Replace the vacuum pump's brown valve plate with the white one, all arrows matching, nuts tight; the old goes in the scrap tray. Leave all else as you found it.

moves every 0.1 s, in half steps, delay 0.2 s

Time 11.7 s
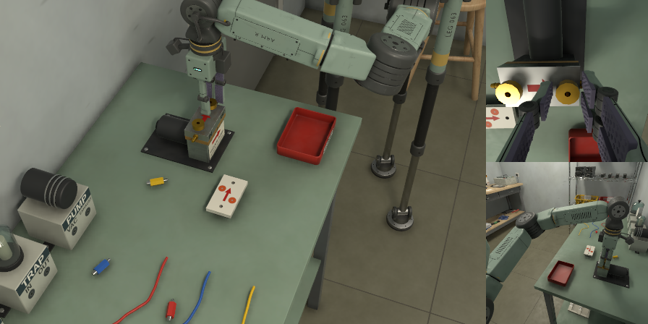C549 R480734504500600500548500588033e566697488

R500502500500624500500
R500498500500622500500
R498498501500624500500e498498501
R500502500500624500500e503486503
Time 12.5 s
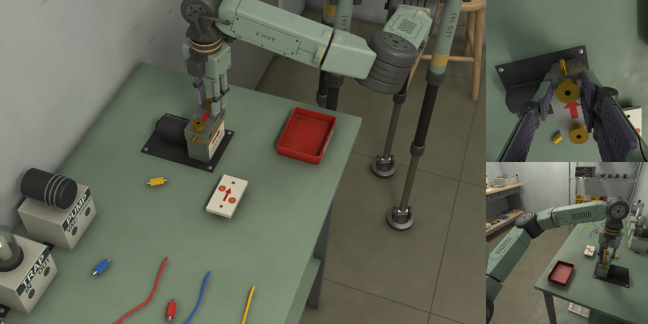C549 R480734504500600500575500434033e566697488

R500500500500558500500
R500500500500492500500
R500500500500434500500
R500498500500396500495
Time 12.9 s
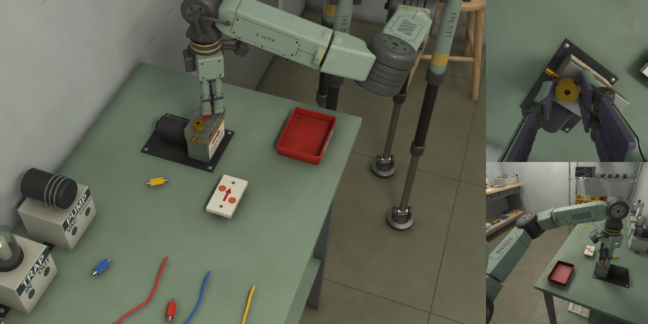C549 R480734504500600500526500403026e566698488

R500498500500380500500
R500498500500376500500
R500498500500374500500
R500498500500374500500
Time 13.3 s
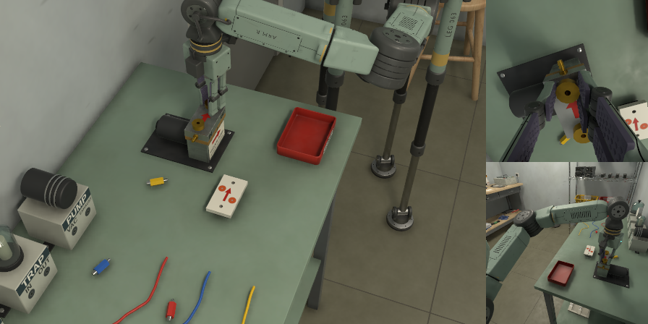C549 R480734504500600500584500445024e567694489

R500498500500376500500e506466513
R500498500500374500500e501484506
R500498500500376500500
R500498500500376500500e498500501
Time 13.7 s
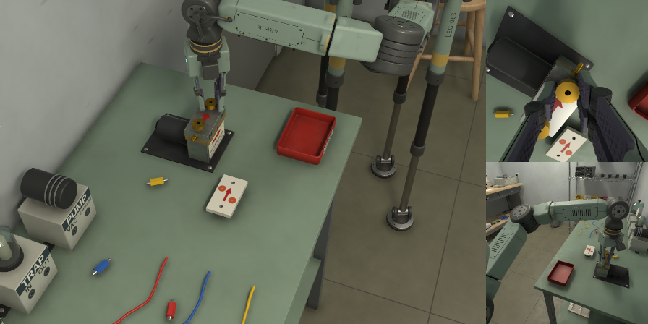C549 R480734504500600500595500531024e568688490

R500498500500376500500e498500501
R500498500500374500500e498500501
R500498500500376500500e497502499
R500498500500376500500
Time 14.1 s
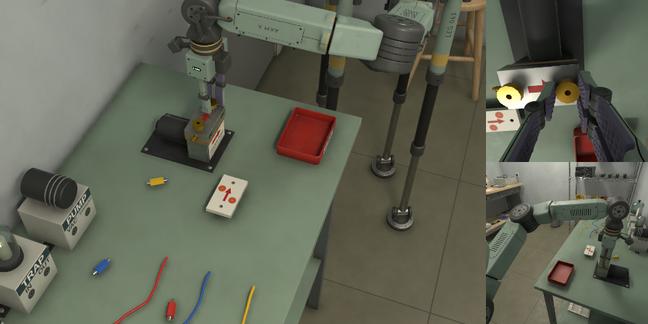C549 R480734504500600500534500594024e568688491

R498498501500378500500e501496502
R498498501500376500500e500500500
R498498501500376500500e500502500
R498498501498378501500e500502500
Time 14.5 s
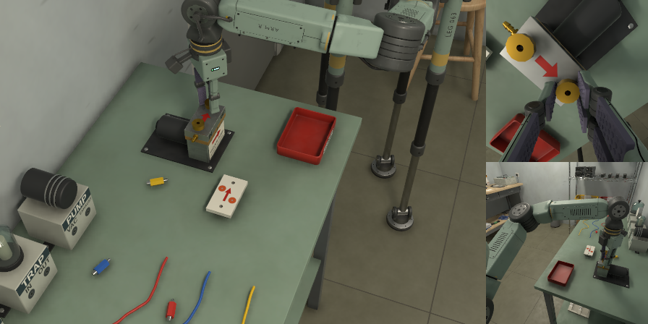C549 R480734504500600500448500586024e569687491

R498498501498374501500
R498498501500378500500e498500501
R498498501500376500500
R497498499500376500500e497506497
